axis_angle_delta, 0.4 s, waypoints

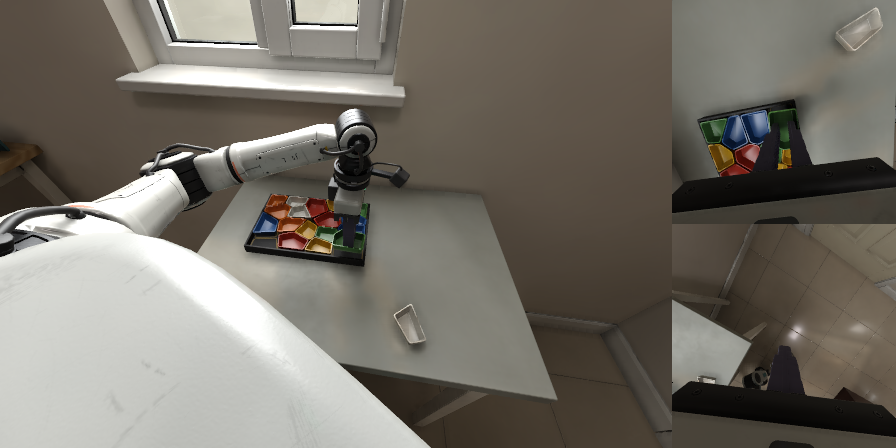R 430 -330 262, 1 0 -100, -59 -81 0, 0. L 450 279 63, 0 0 -100, -88 -48 0, 16. Base. Head 40 46. Camera 131 52 517, 53 45 -72, 64 -77 0

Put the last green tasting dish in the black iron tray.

right position: 0.0 0.0 0.0; rotation: 0.79 -0.60 -0.11 0.1
left position: 0.0 0.2 -0.1; rotation: 0.01 0.02 1.00 2.7; gripper: 1.8
base: 0.0 0.0 0.0
head: -0.1 0.0
